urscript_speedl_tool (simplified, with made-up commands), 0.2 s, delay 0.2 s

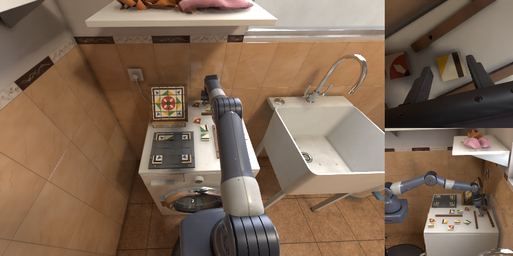R 115 672 803, 6 95 31, 98 0 -18, 56. Base. Camera 711, 0 75 66, 100 0 0

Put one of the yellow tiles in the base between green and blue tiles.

speedl(in_tool([-0.028, 0.002, 0.052, 0.01, 0.00, -0.02]), a=5)
rq_move(125)
set_base([0.000, 0.000, 0.00])
